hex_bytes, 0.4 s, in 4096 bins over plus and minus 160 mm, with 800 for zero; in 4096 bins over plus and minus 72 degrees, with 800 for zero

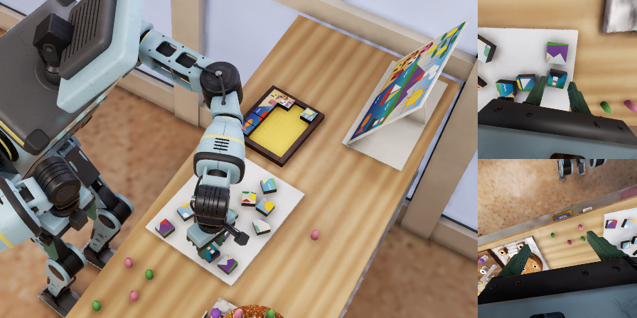R -291 1356 753, 0 100 0, 57 0 82, 110. L 6 1531 823, 0 100 0, -74 0 -67, 43. Base. Camera 1579, 4 81 58, 100 -5 0

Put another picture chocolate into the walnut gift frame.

8008008008008008000007F17F48C48008008009BE800800800
